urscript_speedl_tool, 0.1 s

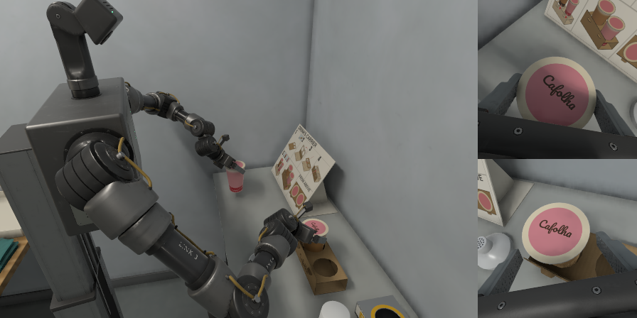R 213 730 803, 56 64 53, 69 0 -73, 104. L -45 697 1218, 54 74 41, 60 0 -80, 95. Base. Camera 863, -2 47 88, 100 4 0

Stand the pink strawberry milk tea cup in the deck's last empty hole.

speedl(in_tool([-0.021, 0.031, -0.165, -0.18, 0.00, 0.13]), a=5) # right
rq_move(14) # right
speedl(in_tool([0.044, 0.209, -0.061, -0.35, -0.01, 0.35]), a=5) # left
rq_move(59) # left
set_base([0.000, 0.000, 0.00])
